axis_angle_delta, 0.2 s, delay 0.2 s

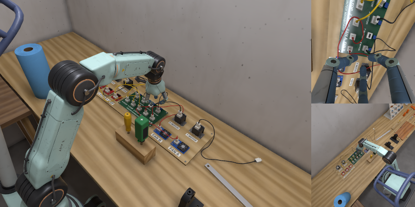R 548 42 984, 20 6 -98, 96 -21 18, 30, tips 0 -23 146, 20 11 146, -20 12 146. Base. Camera -23 -457 1679, 55 48 -69, 69 -72 4

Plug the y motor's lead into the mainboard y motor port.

position: 0.5 -3.4 3.4; rotation: 0.37 -0.25 -0.89 17.8; gripper: 3.0; thumb: 0.0 0.1 0.0; index: 0.0 0.0 0.0; middle: 0.0 0.0 0.0
